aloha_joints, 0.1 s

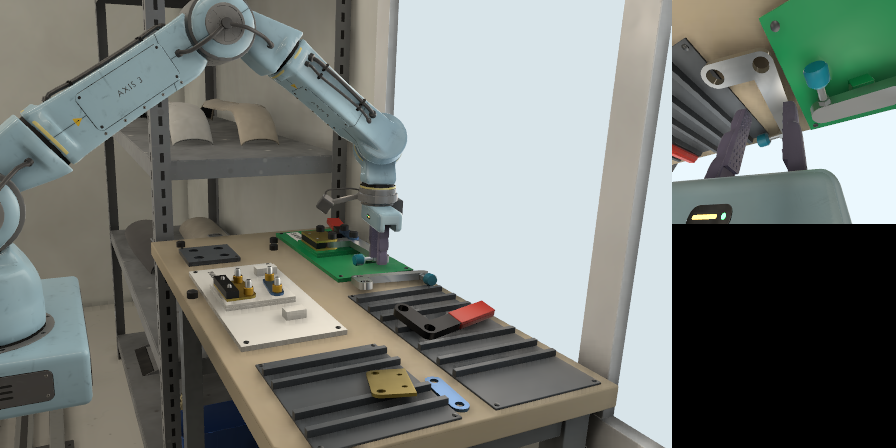R joints -6 49 -7 80 -10 60 -6, 668 25 46, 0 -1 -100, 20 98 -1, 34. Torso joints 529. Base. Camera 160 -897 352, 41 88 -24, 91 -42 3
[-0.111, 0.857, -0.117, 1.391, -0.182, 1.054, -0.113, 0.48, 0.529, 0.000, 0.000, 0.000]

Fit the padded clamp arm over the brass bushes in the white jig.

[-0.096, 0.892, -0.093, 1.355, -0.191, 1.046, -0.170, 0.48, 0.530, 0.000, 0.000, 0.000]
